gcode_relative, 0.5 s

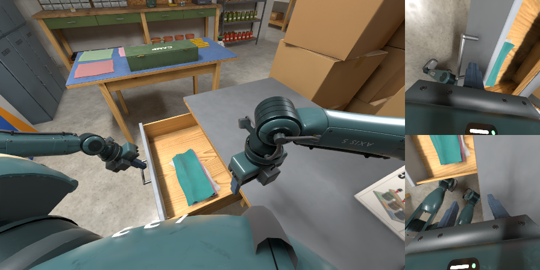R 320 -24 913, 0 1 -100, 70 -71 0, 67. L 358 363 748, 32 -38 -87, 57 -65 50, 0. Base. Head 18 46. Camera 106 25 1282, 66 22 -72, 31 -95 0

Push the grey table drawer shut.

T2 G91 G1 X22.0 Y-25.2 Z-0.8 A-1.7 B-1.7 C0.3 S0.0
M100 (base) -0.1 0.2 0.0
